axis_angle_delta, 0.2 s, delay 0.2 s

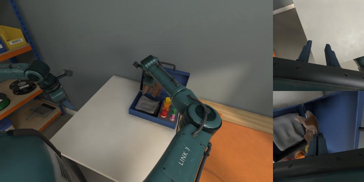R 688 -125 170, 59 -1 -81, 81 -1 59, 2. L 387 200 137, 23 -13 -97, -52 -86 -1, 35. Base. Camera 78 -235 605, 73 24 -64, 35 -93 5

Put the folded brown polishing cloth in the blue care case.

right position: -0.2 -0.9 -1.8; rotation: 0.17 -0.99 -0.01 1.9; gripper: 0.1
left position: 0.0 0.0 0.0
base: 0.0 0.0 0.0
